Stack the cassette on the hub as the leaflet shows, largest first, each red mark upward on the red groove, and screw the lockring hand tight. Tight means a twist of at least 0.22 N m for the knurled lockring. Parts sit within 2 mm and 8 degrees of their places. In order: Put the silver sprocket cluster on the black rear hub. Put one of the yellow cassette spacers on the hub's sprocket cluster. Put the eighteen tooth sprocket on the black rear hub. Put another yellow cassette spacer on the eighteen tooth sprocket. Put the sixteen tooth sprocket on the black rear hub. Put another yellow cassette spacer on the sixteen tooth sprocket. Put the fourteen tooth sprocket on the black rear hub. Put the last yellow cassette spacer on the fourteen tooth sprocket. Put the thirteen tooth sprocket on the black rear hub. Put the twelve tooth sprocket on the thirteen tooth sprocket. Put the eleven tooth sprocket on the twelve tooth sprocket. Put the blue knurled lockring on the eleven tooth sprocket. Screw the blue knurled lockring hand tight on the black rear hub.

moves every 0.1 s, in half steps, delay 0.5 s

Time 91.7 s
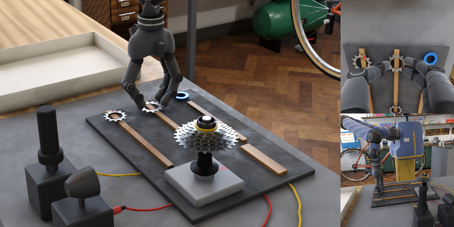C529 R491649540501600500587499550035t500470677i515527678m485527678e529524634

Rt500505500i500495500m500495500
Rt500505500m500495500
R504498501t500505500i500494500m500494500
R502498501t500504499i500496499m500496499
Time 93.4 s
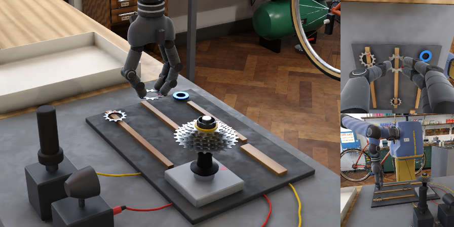C529 R491641540500600500587500550029t500474677i515525678m485525678e530521636

R521446452500488500500e499470462
R527436433500484500500e499466449
R532432416500480500500e498464432
R535436406500480500500e499464422
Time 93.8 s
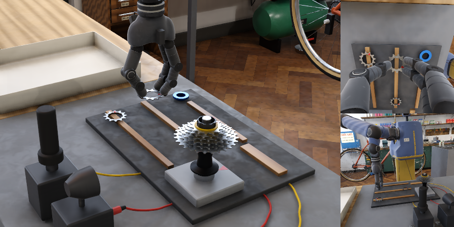C529 R491641540500600500587500550029t500474677i515525678m485525678e530521636

R537442398500478500500e501464415
R540450397500478500500
R540456395500478500500
R541460393500478500500
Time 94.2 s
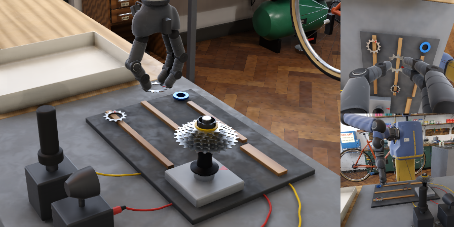C529 R495631530501600500582500558029t500474677i515525678m485525678e530515629

R542466391500478500500e512478399
R542472391500478500500e514482400
R540480395500480500500e515490404
R538490405498484499500e514498412
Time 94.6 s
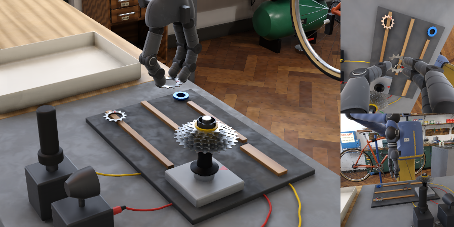C529 R502619509500600500571500570029t500474677i515525678m485525678e531506610

R530502421498490501500
R524510441498494501500
R516520467
R508522488
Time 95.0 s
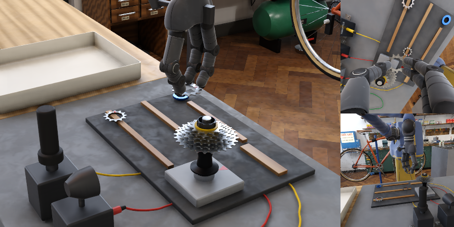C529 R511612485501600501558499581029t500474677i515525678m485525678e534501588

R502514499
hold
R504500499
hold
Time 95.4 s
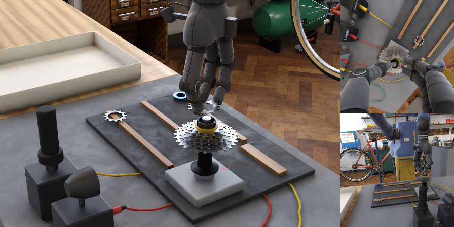C529 R517612467500600501551499586029t500474677i515525678m485525678e537500571

R502502499
R502502501
hold
hold
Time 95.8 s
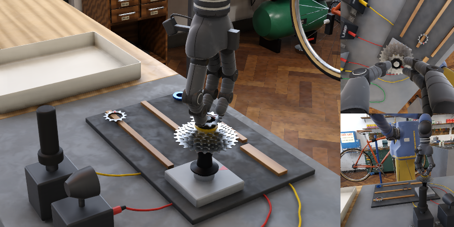C529 R518616465500600500550500586029t500474677i515525678m485525678e536503570

hold
R502502499
R502506499
hold
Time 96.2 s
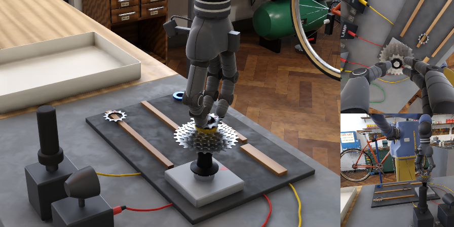C529 R518617465500600500550500586029t500474677i515525678m485525678e536503570

hold
R504498501
hold
hold
Rt500507497i500495498m500495498
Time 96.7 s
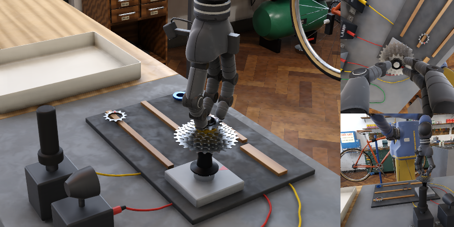C529 R518618465501600500550500586029t500474677i515525678m485525678e536504570

R502496499t500499499i500502499m500502499
Rt500494500i500506500m500507500
Rt500493500i500507500m500507500
R504496501m500506500
Rm500502500
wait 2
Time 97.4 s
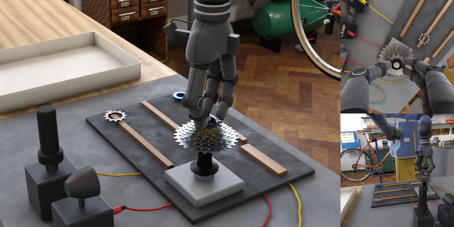C529 R518618465500600500550500586029t500474676i515525678m485525678e536504570

R502494499
R502488501
R501472504
R493462515
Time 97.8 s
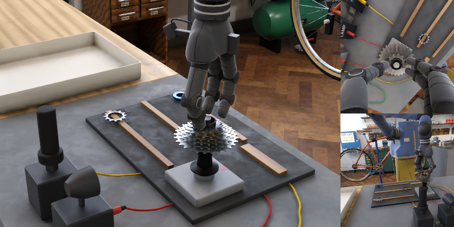C529 R518618465500600500550500586043t500467676i515532678m485532678e536504570

R470464543500504500500
R449476570500508500500e492492554
R435490589500512500500
R431504596502514501500
R429516595502516501500
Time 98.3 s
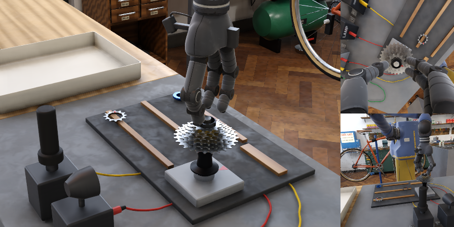C529 R517614466500600500550500586043t500467676i515532678m485532678e536503571

R432522592502518501500e484526564
R432530592502518501500e487526563
R434538593499516502500e486532559
R435548591499516502500e486540554
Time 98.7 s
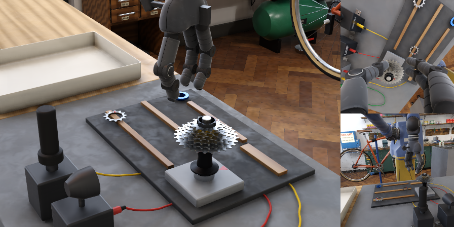C529 R505611482500600499556500583043t500467676i515532678m485532678e534500583

R439556584500516500500e488540546
R448564574502516501500e488544534
R456568562501516502500
R468564544501514502500
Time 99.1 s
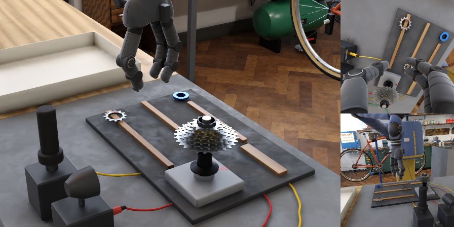C529 R489617503501600500567500575043t500467676i515532678m485532678e531505599

R480556531499510502500
R490542518
R496528511499502502500
R501512504
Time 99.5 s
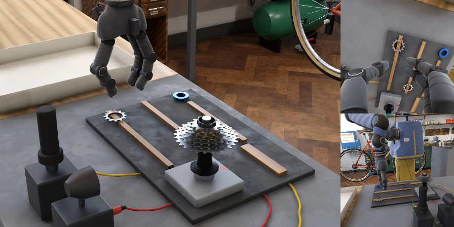C529 R476631521501600500575499566043t500467676i515532678m485532678e529513611

hold
hold
hold
R504512501t500504500i500495500m500495500
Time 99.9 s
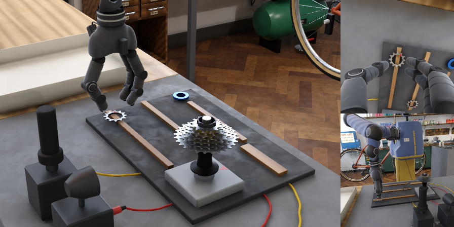C529 R471643527501600500579500561043t500467676i515532678m485532678e527521615

R504526501
R502524501t500504500i500495500
R502512499i500498500
Rt500507499i500495499m500494499
Rt500501500i500499500m500499500
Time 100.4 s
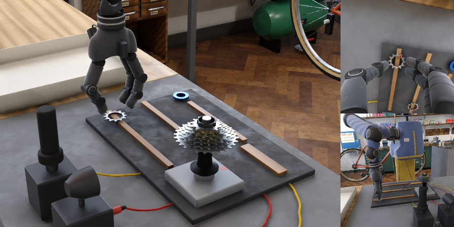C529 R471645527500600500579500561043t500467676i515532678m485532678e526522615

Rt500503499i500497499m500497499
hold
hold
Rt500502500i500498500
